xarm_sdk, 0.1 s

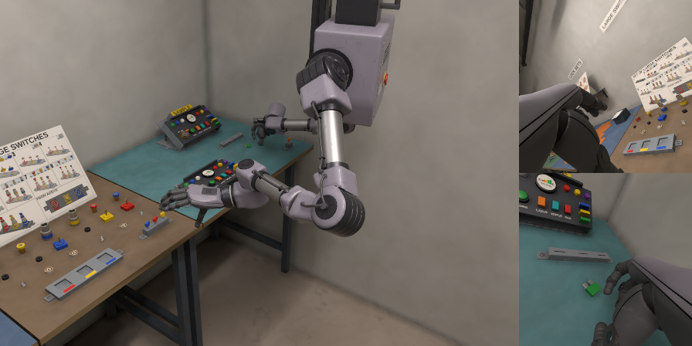R 470 -485 47, 18 7 -98, 58 -81 5, 25, tips 15 19 108, 23 74 110, 5 44 74, -11 40 66, -27 38 60. L 378 373 228, 60 22 -77, -72 -26 -64, 96, tips 15 12 123, 26 -105 124, 5 -106 125, -16 -106 122, -40 -102 103. Base. Camera -202 1332 981, 30 -82 -49, -94 -35 1
right.set_servo_cartesian([469.9, -485.3, 47.4, 177.2, -10.8, 36.1])
right.set_gripper_position(217)
right.move_thumb(15.4, 19.2, 108.2)
right.move_index(23.3, 73.7, 110.0)
right.move_middle(5.0, 43.8, 74.1)
right.move_ring(-11.3, 39.8, 65.7)
right.move_little(-27.1, 37.9, 59.5)
left.set_servo_cartesian([378.4, 373.4, 227.5, -140.0, -0.1, -70.2])
left.set_gripper_position(850)
left.move_thumb(15.0, 12.0, 123.1)
left.move_index(25.9, -105.5, 124.4)
left.move_middle(5.0, -106.2, 125.3)
left.move_ring(-16.1, -106.3, 121.7)
left.move_little(-39.7, -102.0, 103.2)
base.move(0.0, 0.0, 0.0)

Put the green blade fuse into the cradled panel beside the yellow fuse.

right.set_servo_cartesian([489.8, -499.7, 39.6, 179.0, -13.9, 27.2])
right.set_gripper_position(218)
right.move_thumb(15.4, 19.7, 108.9)
right.move_index(23.3, 73.8, 109.9)
right.move_middle(5.0, 43.9, 73.6)
right.move_ring(-11.5, 40.5, 65.5)
right.move_little(-27.4, 37.8, 59.6)
left.set_servo_cartesian([378.4, 373.4, 227.4, -140.0, -0.1, -70.2])
